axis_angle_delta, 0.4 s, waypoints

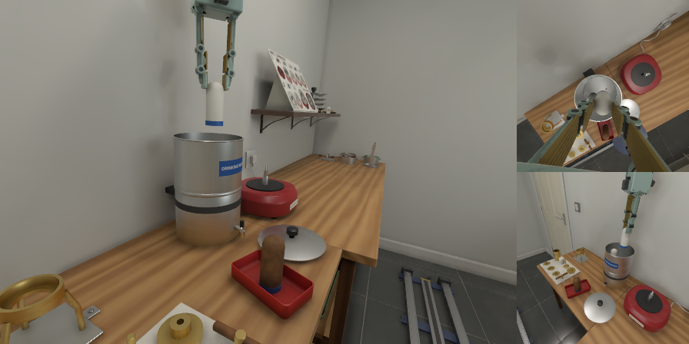R 851 -91 441, 0 1 -100, -63 -77 -1, 45. Camera 414 472 372, 44 -86 -25, -88 -47 6

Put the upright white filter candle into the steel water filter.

position: -0.1 -1.7 -10.0; rotation: -0.05 -0.02 1.00 19.7; gripper: 3.3
